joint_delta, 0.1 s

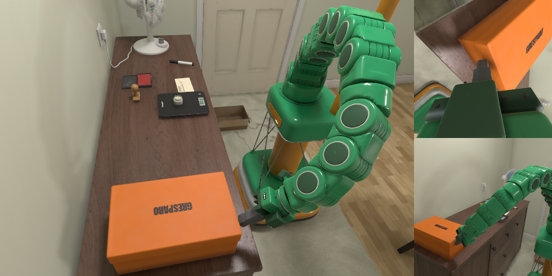R joints -63 17 -5 18 -40 20 15, 498 608 104, 63 -15 -76, 74 -19 64, 0. Camera 680 931 734, -15 -70 -69, -98 17 4

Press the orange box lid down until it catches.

R490497498500509504500514
